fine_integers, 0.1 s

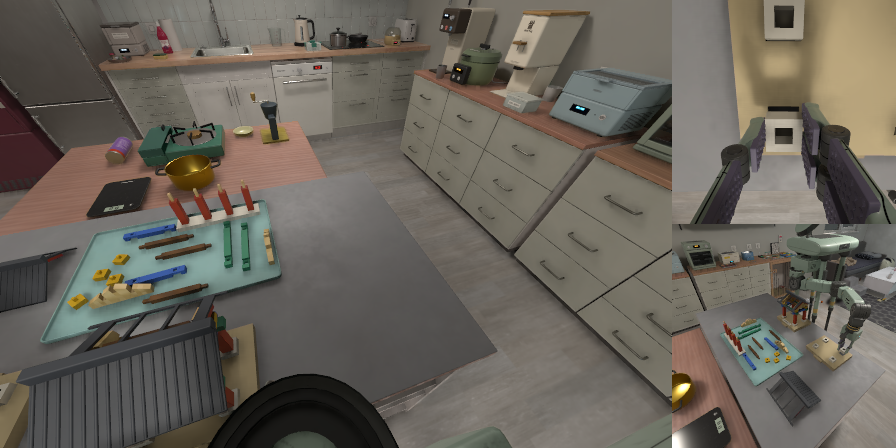R 408 634 866, 2 0 -100, -1 -100 0, 29. Base. Camera 234 -25 1331, 68 -21 -70, -30 -95 0
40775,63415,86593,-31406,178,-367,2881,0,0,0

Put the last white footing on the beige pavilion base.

40749,63395,86238,-31446,177,-411,1930,-4,12,1
